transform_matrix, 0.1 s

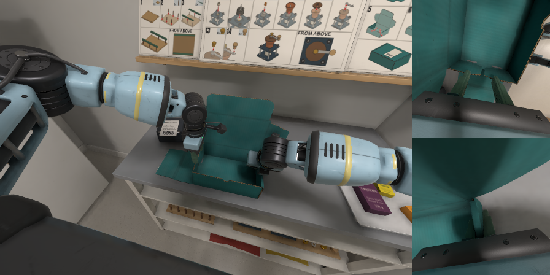R 554 -101 25, 43 0 -90, 0 -100 0, 9. L 510 138 88, 6 0 -100, -100 1 -6, 49. Base. Head 14 44. Camera 166 20 518, 70 17 -69, 24 -97 0
right matrix: 0.903 0.002 0.430 0.554 0.004 -1.000 -0.003 -0.101 0.430 0.004 -0.903 0.025; gripper: 0.009
left matrix: -0.009 -0.998 0.060 0.510 -1.000 0.009 -0.001 0.138 0.000 -0.060 -0.998 0.088; gripper: 0.049
base: 0.000 0.000 0.000
head: 0.242 0.761

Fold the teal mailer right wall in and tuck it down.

right matrix: 0.904 0.009 0.428 0.554 0.010 -1.000 -0.001 -0.101 0.428 0.005 -0.904 0.001; gripper: 0.008
left matrix: -0.009 -0.998 0.057 0.512 -1.000 0.009 -0.001 0.138 0.000 -0.057 -0.998 0.087
base: 0.000 0.000 0.001
head: 0.239 0.761
